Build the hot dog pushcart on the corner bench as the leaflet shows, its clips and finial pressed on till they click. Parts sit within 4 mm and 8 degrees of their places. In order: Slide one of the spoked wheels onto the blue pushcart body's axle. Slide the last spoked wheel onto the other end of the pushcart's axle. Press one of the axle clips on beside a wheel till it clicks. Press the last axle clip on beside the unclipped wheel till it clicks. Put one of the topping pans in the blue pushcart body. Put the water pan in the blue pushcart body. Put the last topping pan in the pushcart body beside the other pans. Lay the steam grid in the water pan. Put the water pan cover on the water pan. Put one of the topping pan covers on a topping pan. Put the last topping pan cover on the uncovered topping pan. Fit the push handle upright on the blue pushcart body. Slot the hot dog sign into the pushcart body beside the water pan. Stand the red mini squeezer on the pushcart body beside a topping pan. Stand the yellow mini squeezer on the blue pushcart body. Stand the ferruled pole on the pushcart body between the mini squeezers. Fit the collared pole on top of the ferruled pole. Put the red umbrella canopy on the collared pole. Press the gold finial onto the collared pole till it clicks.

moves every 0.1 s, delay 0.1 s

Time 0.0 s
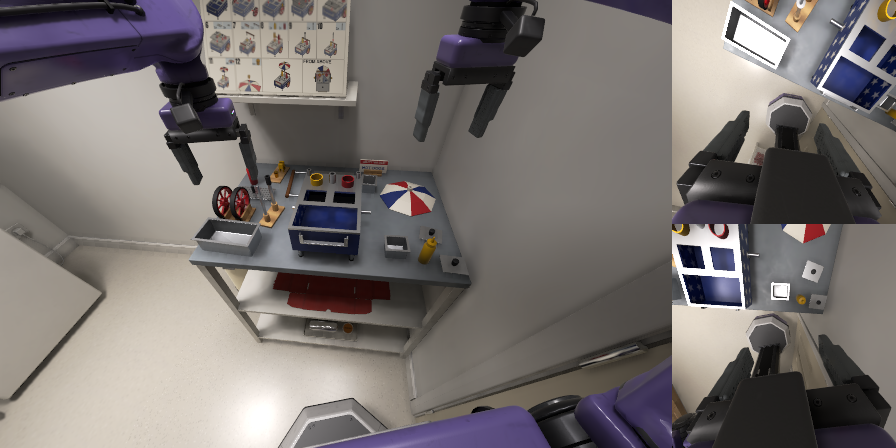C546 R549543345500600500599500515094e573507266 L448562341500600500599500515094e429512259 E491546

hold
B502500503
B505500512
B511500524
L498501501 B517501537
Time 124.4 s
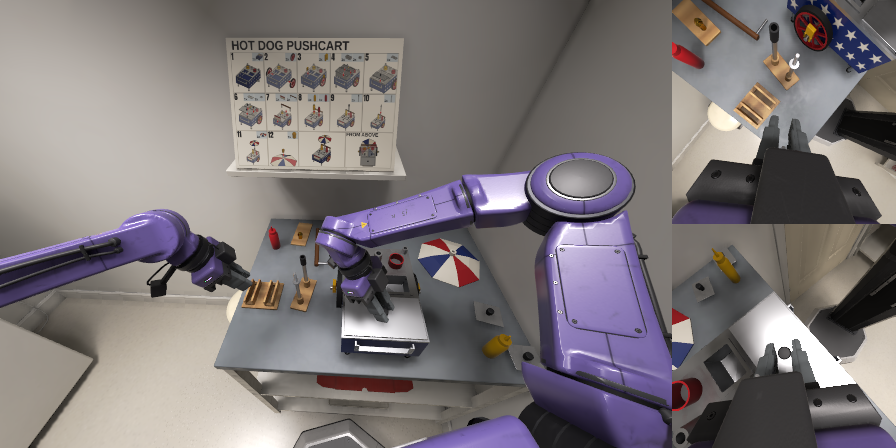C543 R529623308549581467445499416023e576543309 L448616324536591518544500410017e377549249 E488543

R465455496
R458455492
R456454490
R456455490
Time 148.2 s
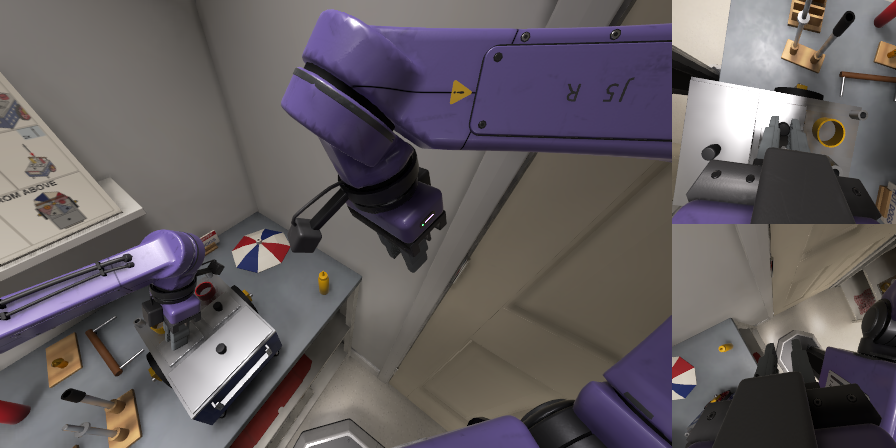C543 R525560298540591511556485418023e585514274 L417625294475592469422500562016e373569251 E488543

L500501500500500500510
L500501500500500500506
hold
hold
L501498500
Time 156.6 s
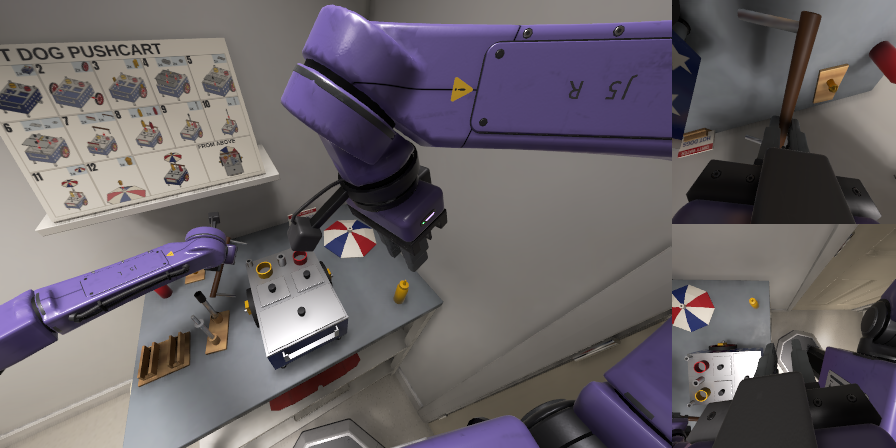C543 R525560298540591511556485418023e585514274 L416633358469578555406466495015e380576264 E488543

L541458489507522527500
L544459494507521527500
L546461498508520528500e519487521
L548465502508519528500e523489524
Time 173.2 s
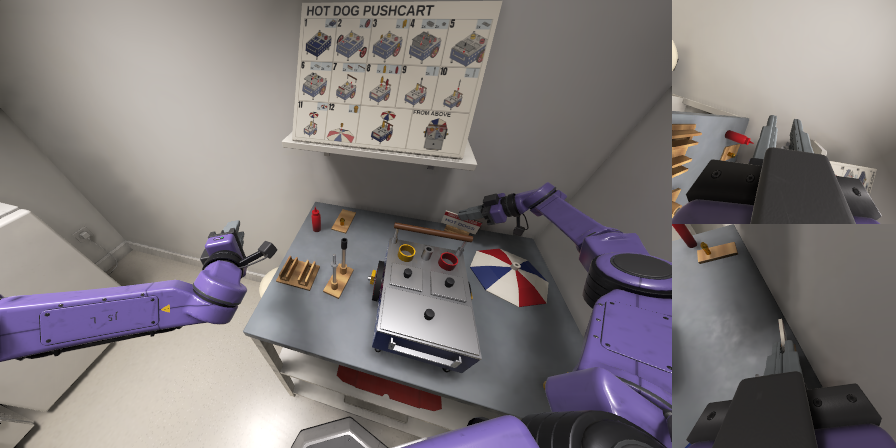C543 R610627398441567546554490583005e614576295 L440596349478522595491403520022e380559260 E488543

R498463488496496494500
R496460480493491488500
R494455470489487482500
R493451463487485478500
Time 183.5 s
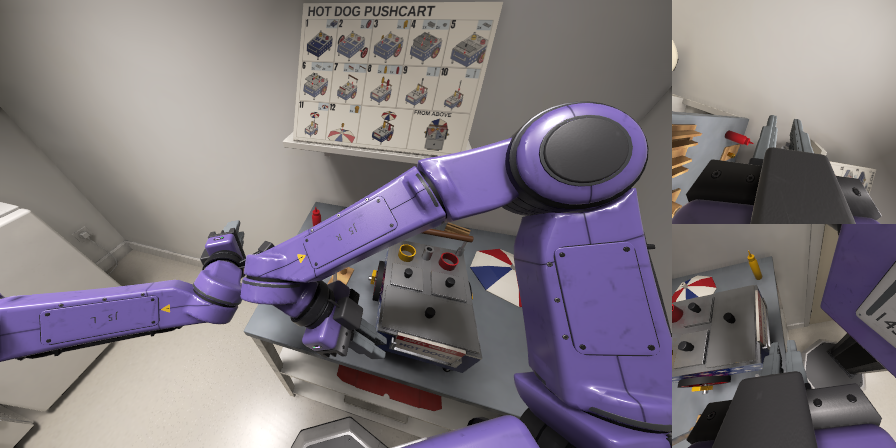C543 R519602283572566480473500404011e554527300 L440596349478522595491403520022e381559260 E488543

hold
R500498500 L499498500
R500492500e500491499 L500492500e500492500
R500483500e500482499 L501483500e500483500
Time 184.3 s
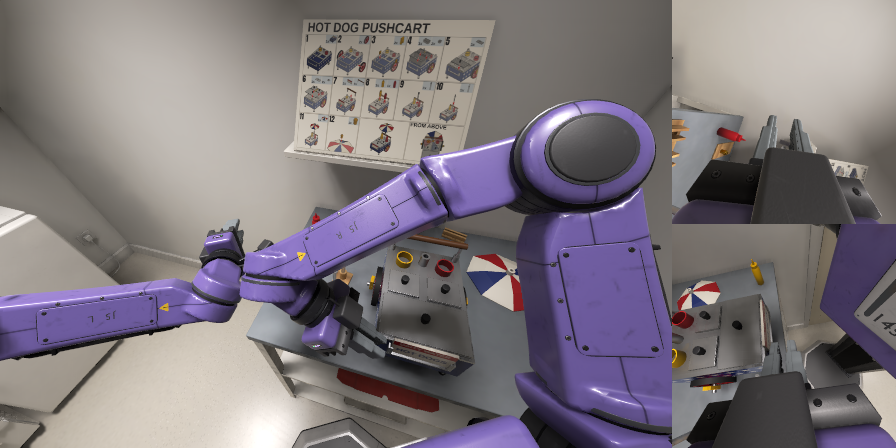C543 R519601282572567480473500404011e554528299 L440594349478522595491403520022e380559260 E488543

R500483500e499480503 L500483500e500480502
hold
hold
hold
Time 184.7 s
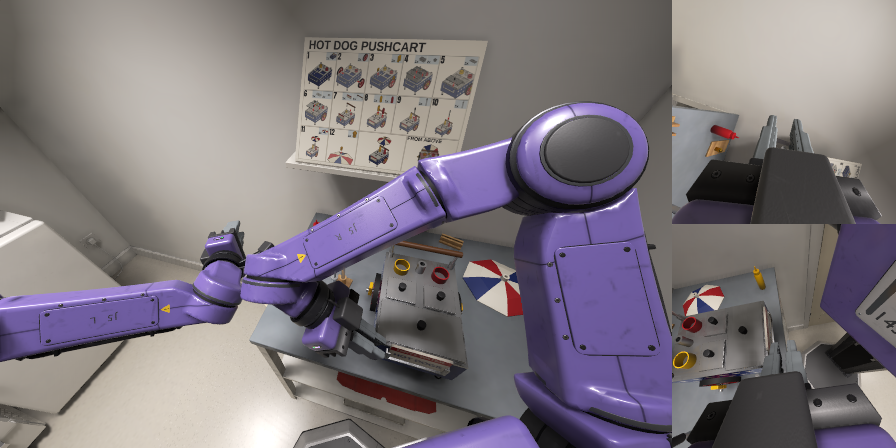C543 R519603282572567480473500404011e554527300 L440596349478522595491403521022e380559260 E488543

R500499500
hold
hold
B500500497
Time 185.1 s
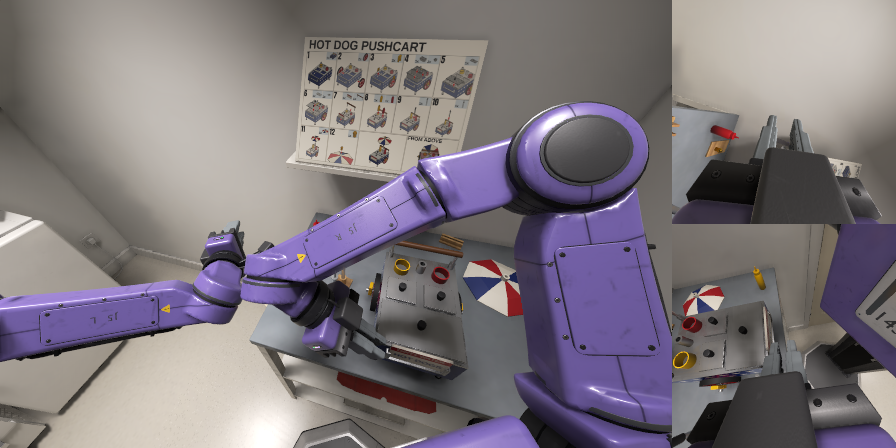C543 R519602282572567480473500404011e554527300 L440596349478522595491403520022e380559260 E488543

B500500487
B500500472
R502500500 L502500501 B500500457
B500500445
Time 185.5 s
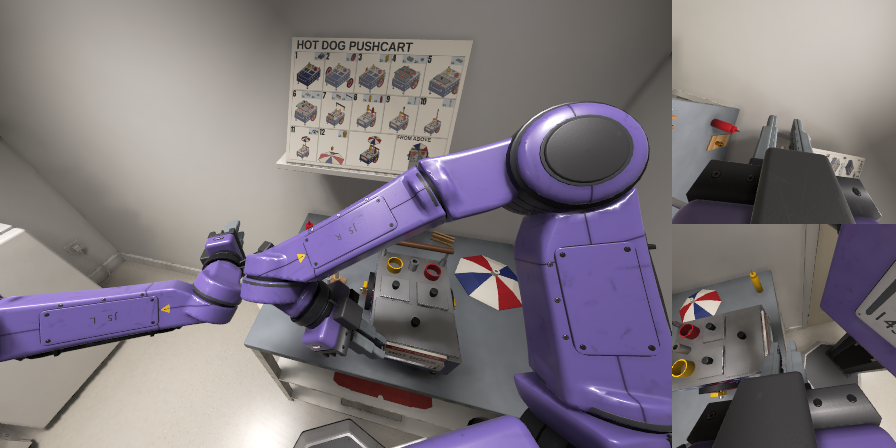C543 R519602283572566480473500404011e553527300 L440596349478522595490403520022e380559258 E488543

L503500501 B500500436
B500500430
B500500428
B500500430
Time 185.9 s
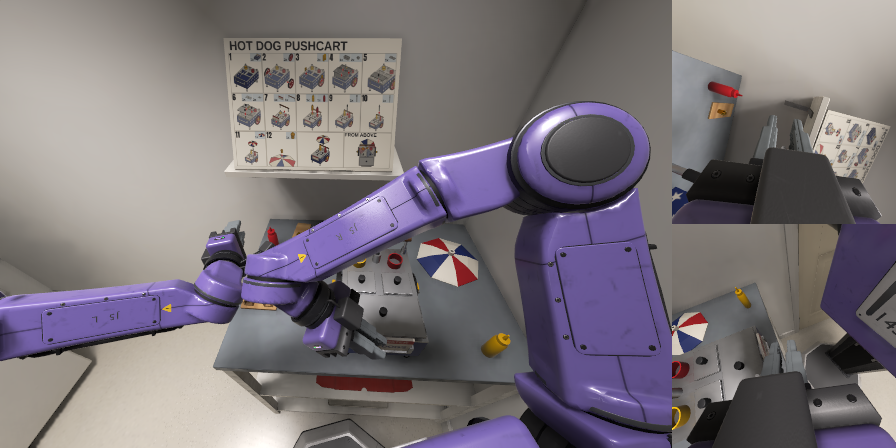C543 R519602282572567480473500404011e551527301 L440596349478522595491403520022e379559257 E488543

B500500435
B500500443
B500500454
B500500468
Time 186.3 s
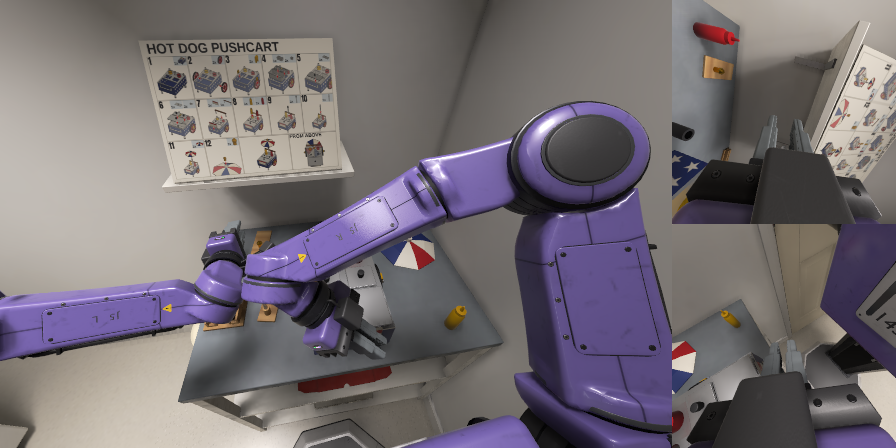C543 R519602282572567480473500404011e552527300 L440596349478522595491403520022e380559258 E488543

B500500484
L497499499
hold
L498500499
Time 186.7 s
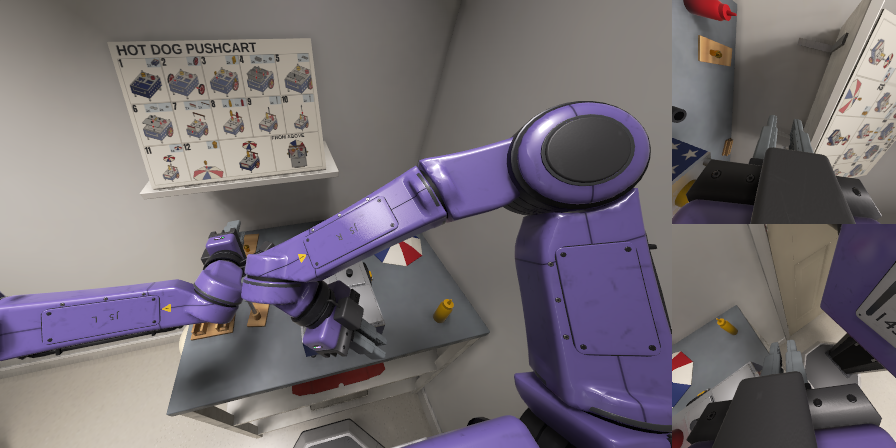C543 R519602282572567480473500404011e554527299 L440595349478522595491403520022e380559261 E488543

R500500500
hold
R500500500
hold
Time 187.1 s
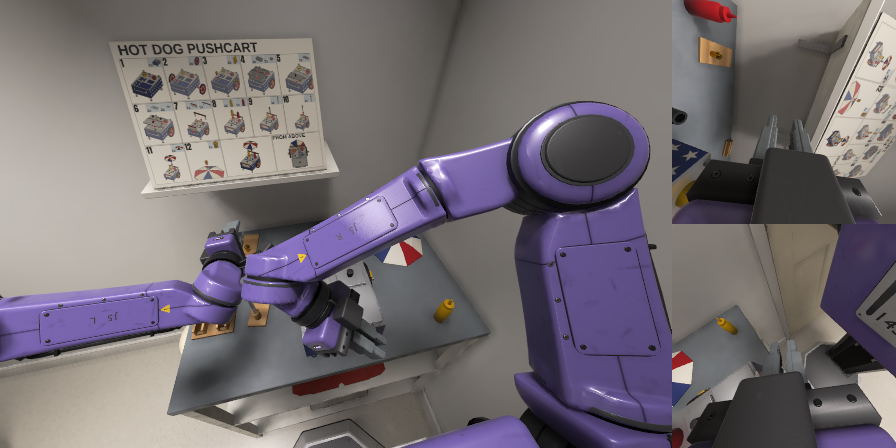C543 R519602282572567480473500404011e554527299 L439596349478522595491403520022e380559260 E488543

hold
hold
hold
R512499519502505503500 L495504502500496487529
R524497538503510505500 L490508504500492474500
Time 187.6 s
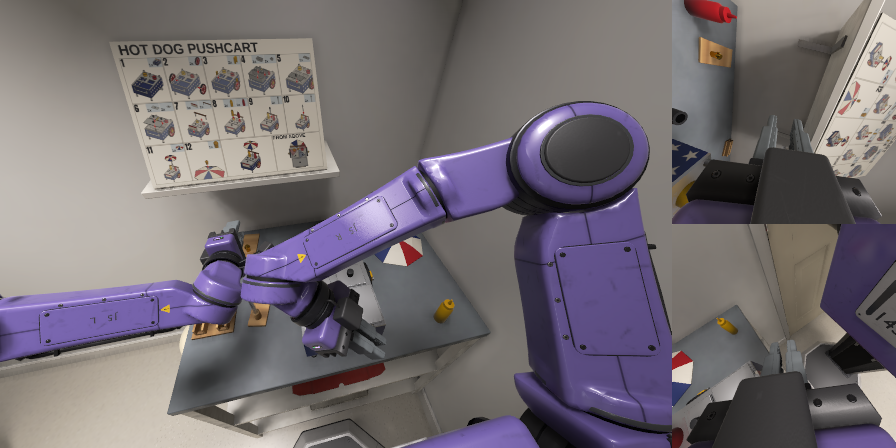C543 R519602282572567480473500404011e554527299 L440596349478522595491403520022e380559260 E488543

R533496552504514507500 L487512506500489465500e493513494
R535496555504515507500 L488513507500488464500e493515494
R535496555505515507500 L488512507501488463500
R534495554505515507500 L487511506501488463500
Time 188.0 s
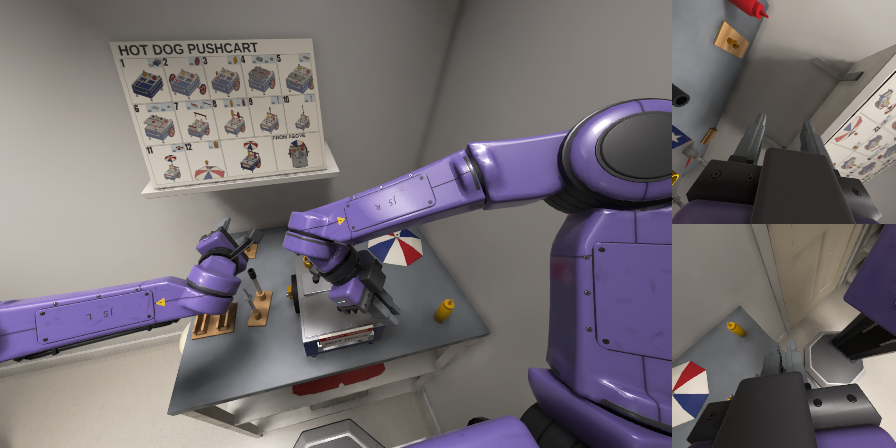C543 R528601298563573472459501409011e568526298 L435599350476531592454413517051e378562258 E488543

R533495554505514507500 L488511505501489463500
R534495555505514507500 L488511505500489463500
R534496556505514507500 L490511506500489463500e492511488
R534496557505515507500 L490511506500488464500e492514489
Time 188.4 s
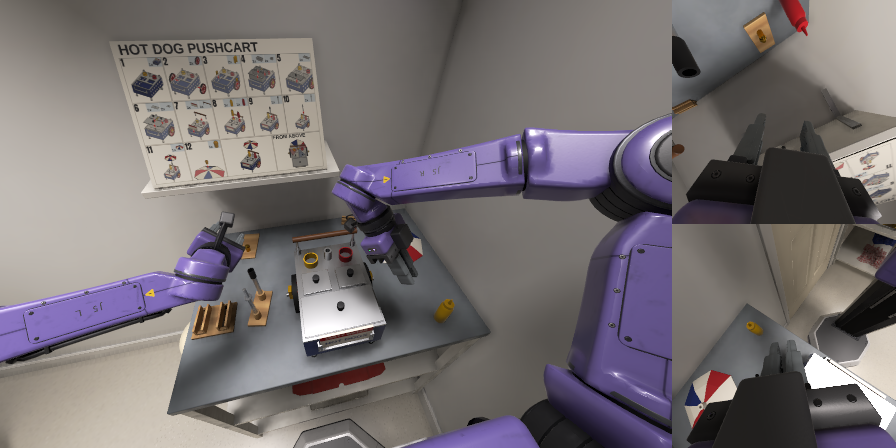C543 R541599317550580466442501418011e581527296 L431603353480540589418443507051e376566255 E488543

R534495556505515506500 L490510506500488464500
R533495553505514506500 L489510505501488464500
R523497536504509504500 L488511506500485465500
R512499518 L486513506498482466500
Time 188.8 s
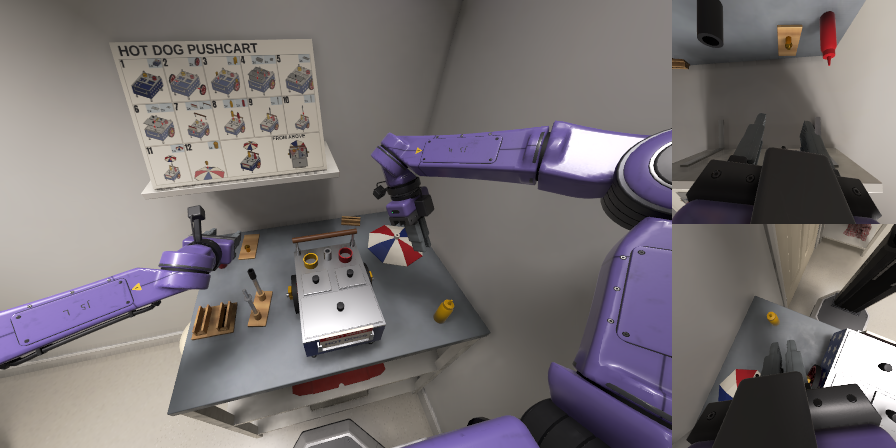C543 R553598337536585462428500431011e586531297 L428607355487548587401486493051e373570251 E488543

L484513507496480467500
L484513506496480468500
L485513506495479468500
L486513506495479468500e499507499
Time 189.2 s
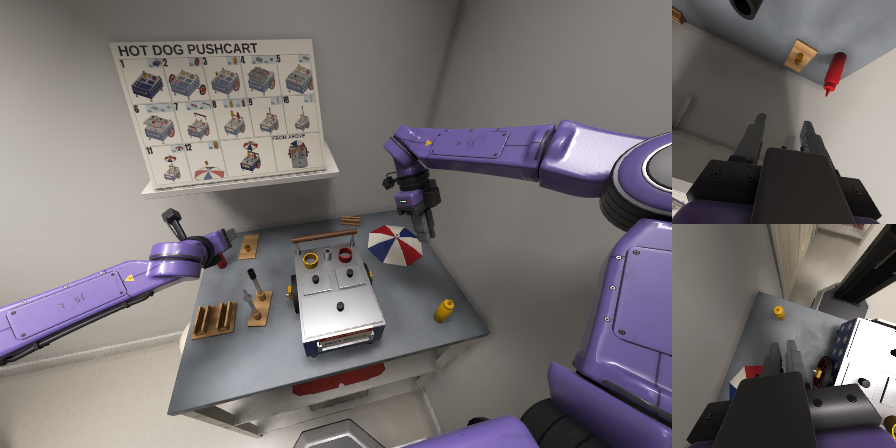C543 R556598342533587463425500433011e587532297 L422612357489556582408526470051e373572250 E488543

L487512506495479468500
L487512506496479469500
L487511506496479468500
L486512506496479468500
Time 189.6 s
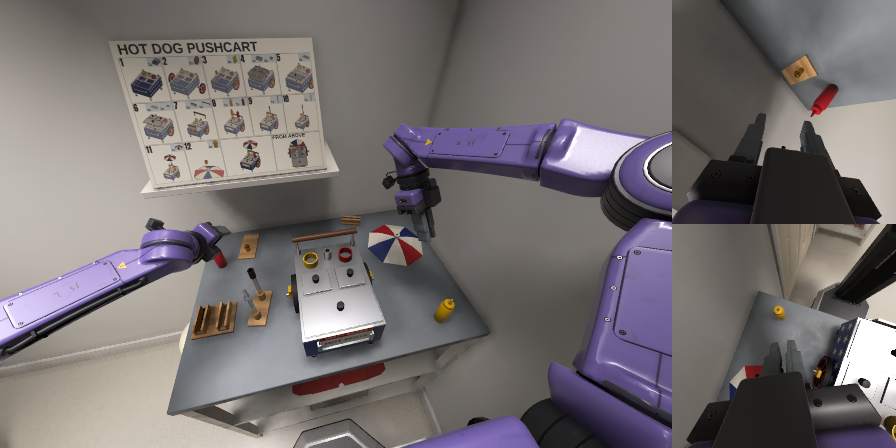C543 R556597342533587463426500433011e587531297 L417616360493565576436556447051e372573250 E488543

L486512507495479468500
L486513508495479469500
L487512507494477471500
L488511505493474473500e502505506
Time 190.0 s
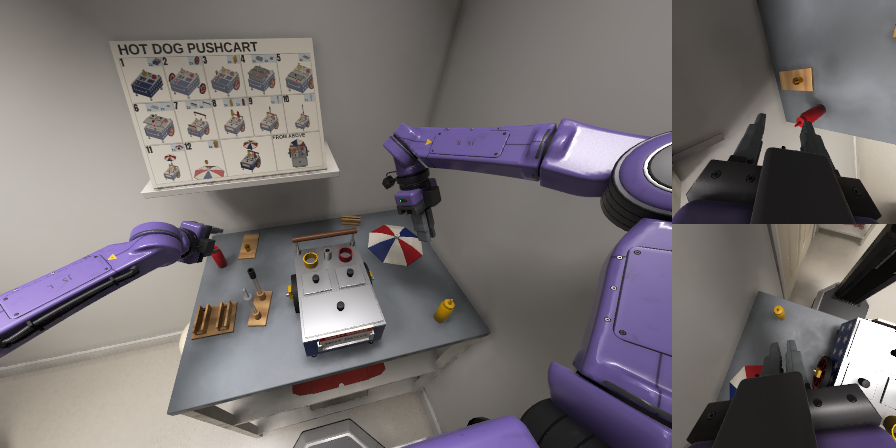C543 R556597342533587463426500433011e587531297 L412621362500571571479569431051e372575250 E488543

L488510504491473475500e503504508
L489510504491472476500e504503509
L489510504491472476500e504501511
L489510504491472476500e504501510
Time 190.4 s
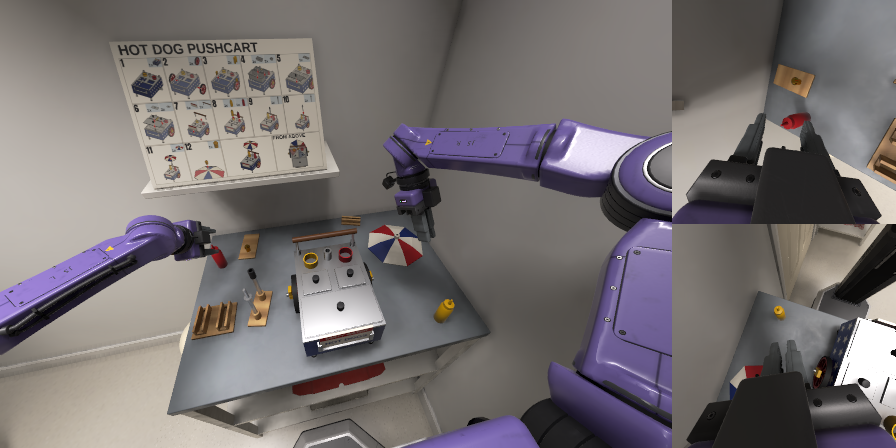C543 R556598342533587463426500433011e587532297 L408625364502577564525561425051e373576252 E488543

L488510504490472475500e504501509
L489510505490472475500e505502510
L488510505490472475500
L489511505491472476500
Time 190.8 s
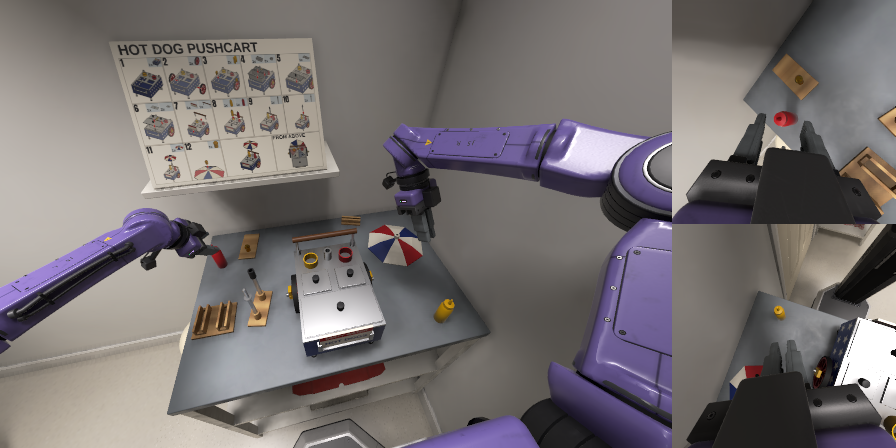C543 R556598342533587463426500433011e587532297 L404629366506583555567538436051e375576256 E488543

L488510506491472476500
L489510505491473477500
L492506504494482484500
hold
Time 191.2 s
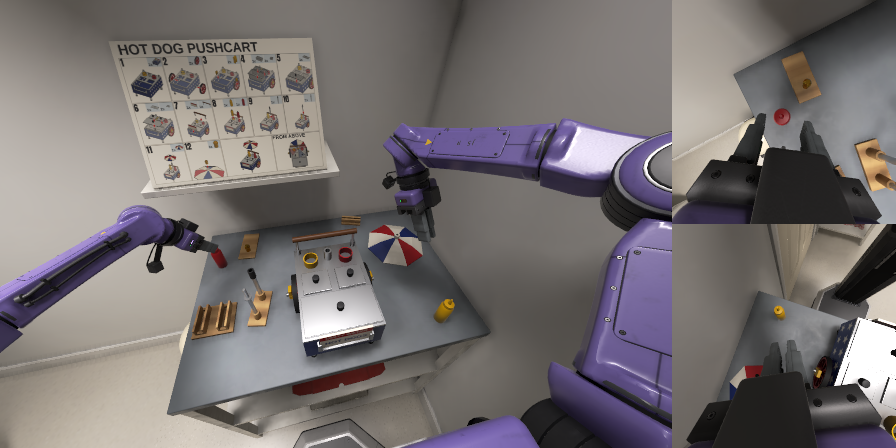C543 R556597342533587463426500433011e587531297 L400632368514586549592507461051e377577259 E488543

L500500500499498498500
hold
hold
L501512504
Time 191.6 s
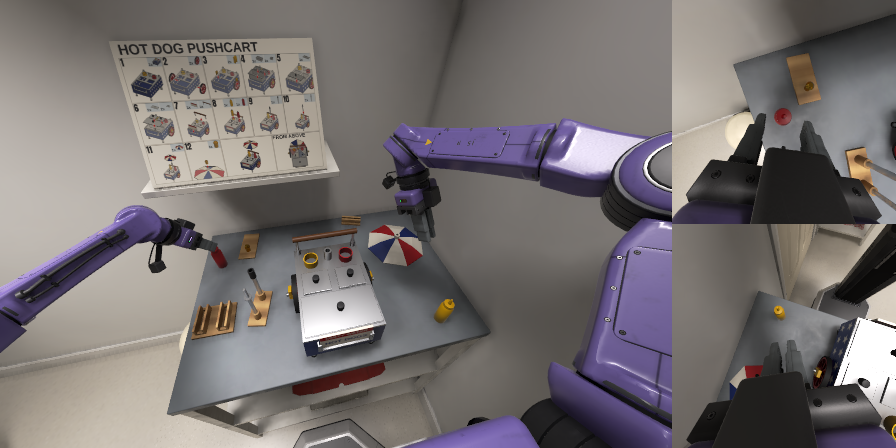C543 R556597342533587463426500433011e587531297 L399633368516587547595500469051e377577260 E488543

L503525507e506512509
L503532509e508515511
L503530508e507514508
L502525507
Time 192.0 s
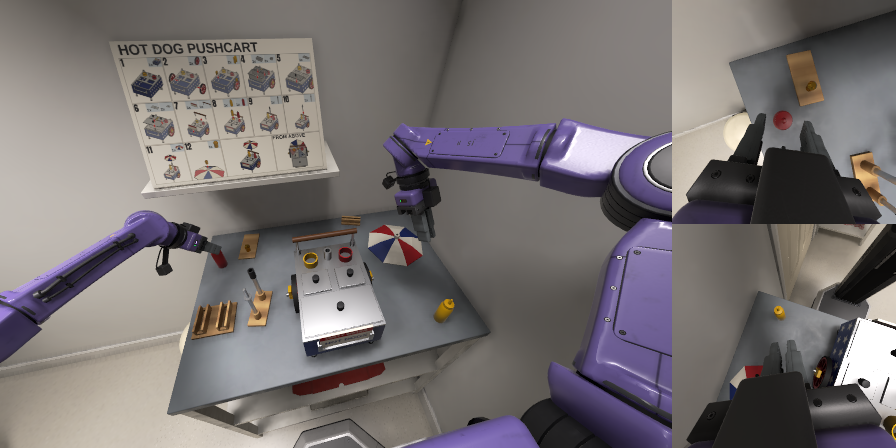C543 R556598342533587463426500433011e587531297 L400640370516587547595500468051e379580262 E488543

L502521505501500501500
R500499500 L502516504
L501513503
hold
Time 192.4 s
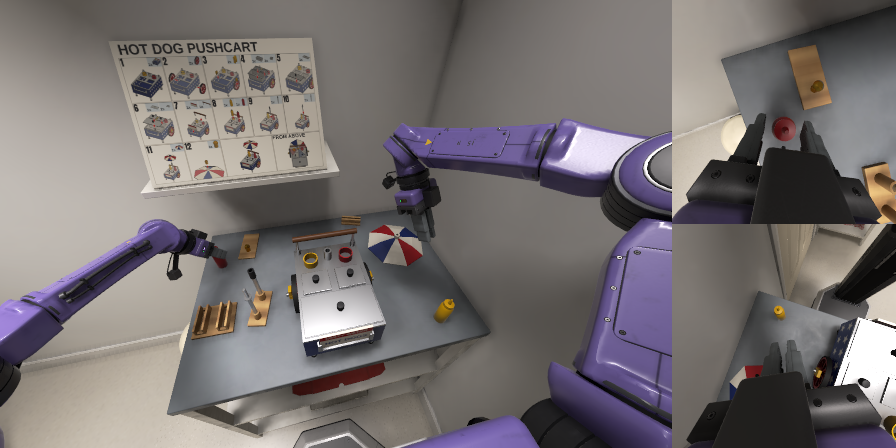C543 R556597342533587463426500433011e587531297 L400648373516587548595500468051e381584265 E488543

L500503501
hold
L500500499500500500460
L500500500500500500460
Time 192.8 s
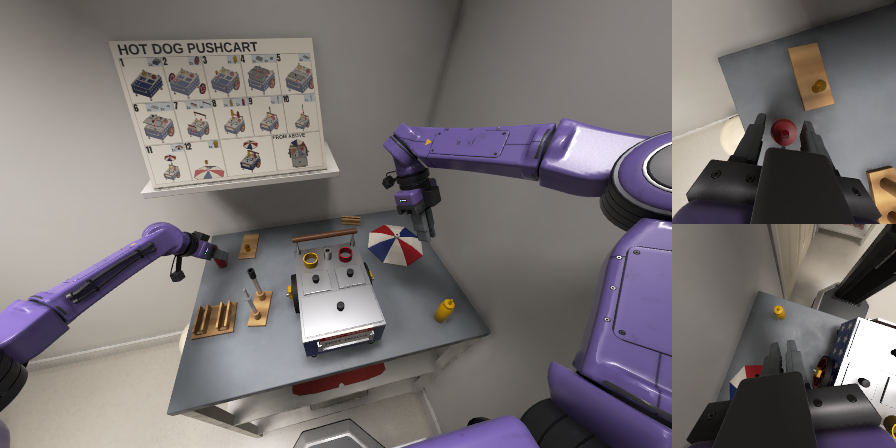C543 R556597342533587463426500433011e587531297 L401650373516586548595500468051e382584265 E488543

L500500500500500500460
L500500500500500500490
L500500500500500500490
L500500500500500500490
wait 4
L508482494
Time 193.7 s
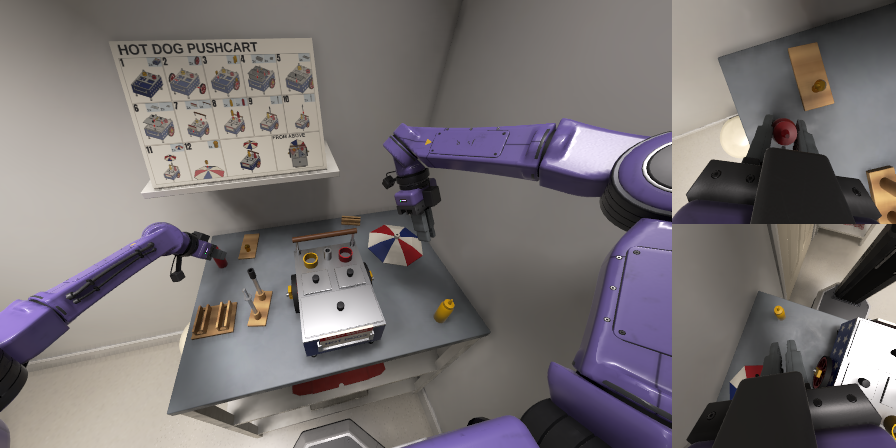C543 R556597342533587463426500433011e587531297 L401650373516587548595500468032e382584265 E488543

L517465488
L527452481e488481486
L533451476
L537452474
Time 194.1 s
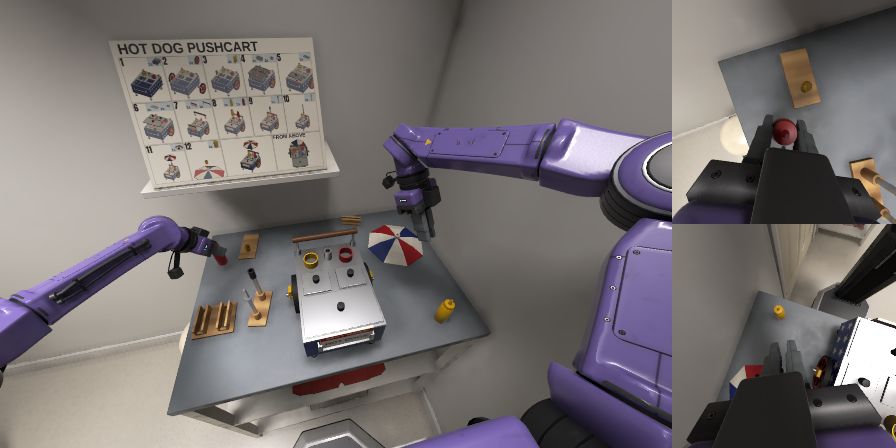C543 R556598342533587463425500433011e587531297 L405641369515586548595501469032e379580262 E488543

L538453474
L538454474
L538453474
L539454474e499482495
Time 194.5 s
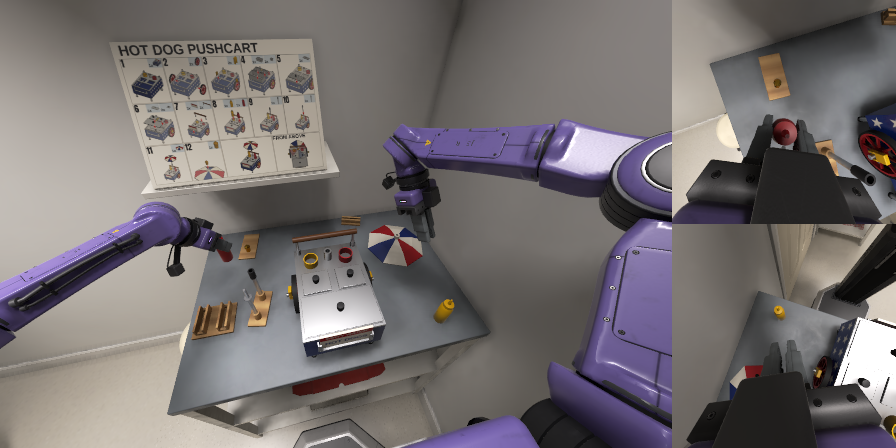C543 R556598342533587463425500433011e587532297 L418624360515586548595501469032e376573257 E488543

L541455474e501483498
L545460476e505483504
L550465478e509481510
L556475480499500500500e513482516
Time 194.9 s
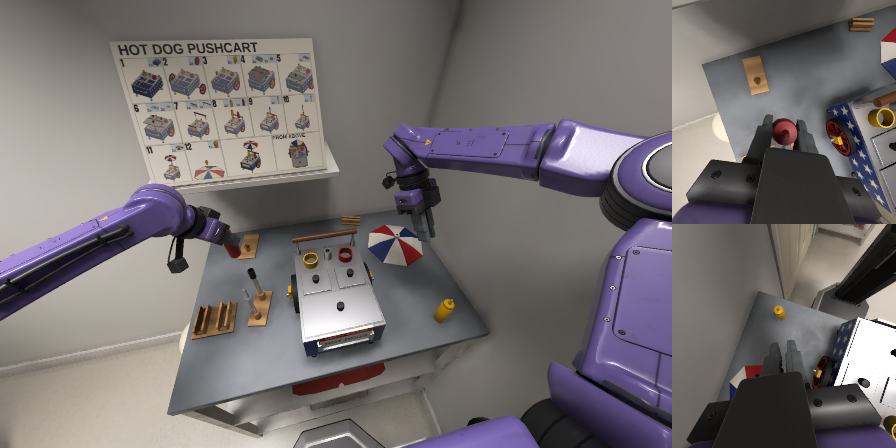C543 R556598342533587463426500433011e587531297 L433608351515586548595501469032e376566256 E488543

L560483482
L563491485
L564496487e527485529
L564500490
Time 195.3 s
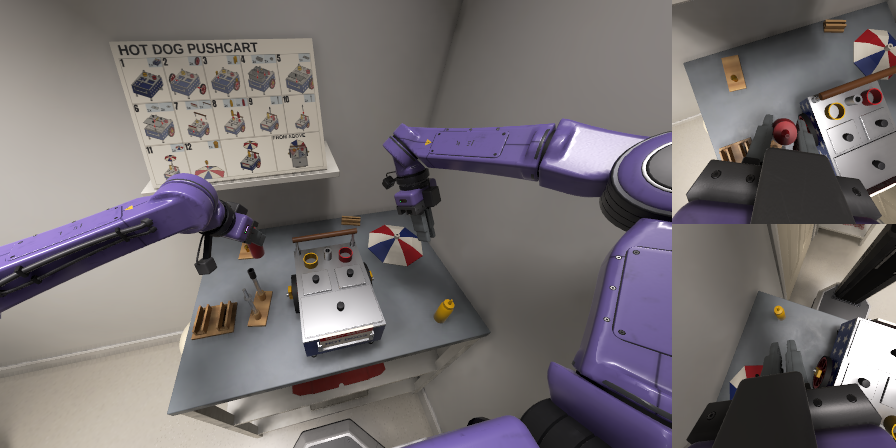C543 R556598342533587463426500433011e587532297 L453601345515587548595501469032e382559263 E488543

L564502494
L564504501e542488533
L563506507e546493533
L562508514e550498532
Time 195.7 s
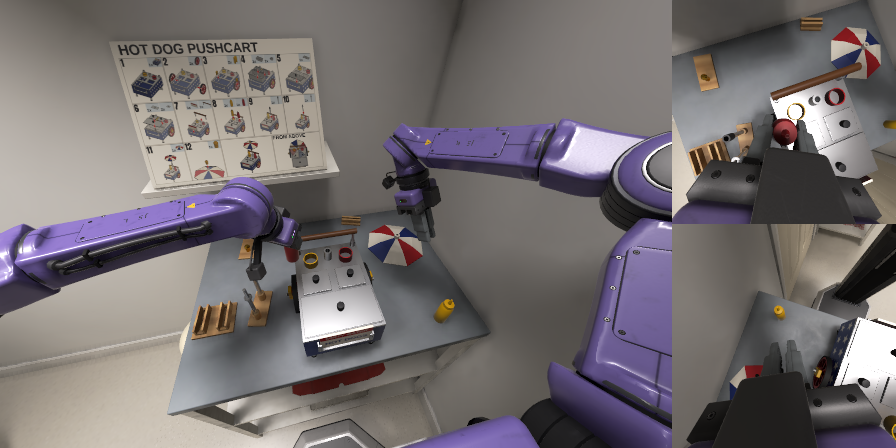C543 R556598342533587463426500433011e587531297 L477602342515587547595501469032e396554275 E488543

L560510520e554502530
L559511525e556506527
L554511525e554509522
L537507518
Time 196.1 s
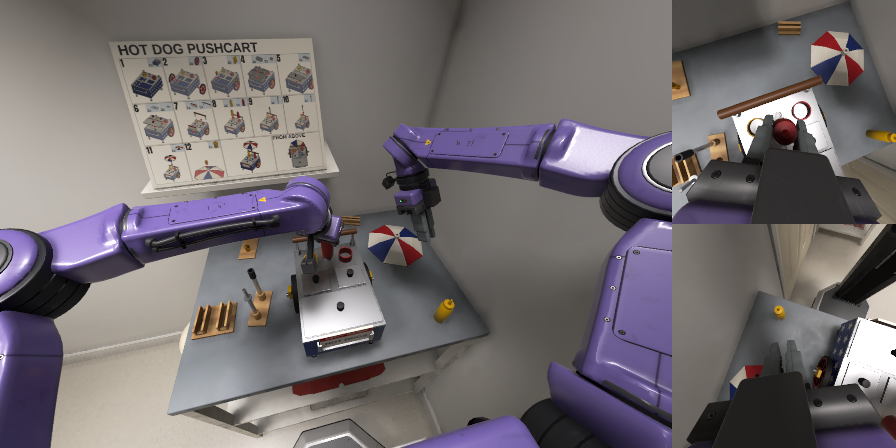C543 R556598342533587463426500433011e587532297 L499605348515587547595501469032e415554286 E488543

L518503509
hold
L498499500
hold
